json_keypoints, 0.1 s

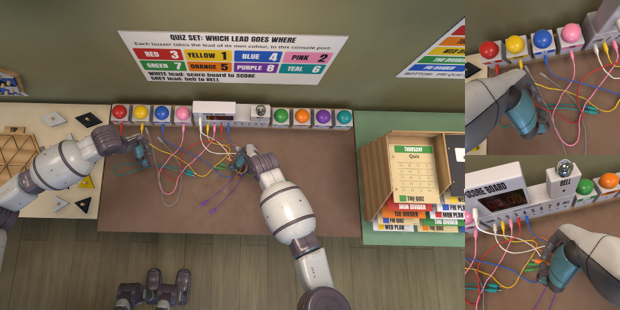R 690 -409 91, -21 61 -76, 74 -41 -53, 0, tips 25 43 133, 28 68 136, 9 56 78. L 693 -63 94, -49 -35 -80, -79 -21 58, 10, tips 24 -36 133, 26 -80 135, 9 -54 93. Base. Camera 469 -406 1236, 22 0 -98, 3 -100 1
{"right": {"points": [715.2, -482.1, 182.6, 682.9, -404.6, 96.3, 697.8, -412.8, 85.7], "thumb": [25.0, 43.4, 133.4], "index": [28.3, 68.2, 135.7], "middle": [8.8, 55.8, 78.3]}, "left": {"points": [751.9, -20.8, 189.4, 680.7, -65.7, 102.4, 704.6, -59.4, 84.9], "thumb": [24.3, -36.5, 133.2], "index": [26.1, -80.2, 135.5], "middle": [8.8, -54.1, 92.6]}, "base": [0.0, 0.0, 0.000]}

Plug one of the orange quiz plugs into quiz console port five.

{"right": {"points": [721.3, -488.6, 177.8, 698.3, -404.4, 94.8, 711.2, -414.7, 83.2], "thumb": [25.0, 51.6, 129.8], "index": [29.1, 59.7, 130.7], "middle": [8.8, 56.1, 78.0]}, "left": {"points": [751.8, -20.7, 189.3, 680.7, -65.6, 102.4, 704.4, -59.4, 85.0], "thumb": [24.1, -36.1, 133.2], "index": [25.8, -80.9, 135.2], "middle": [8.8, -54.1, 92.7]}}
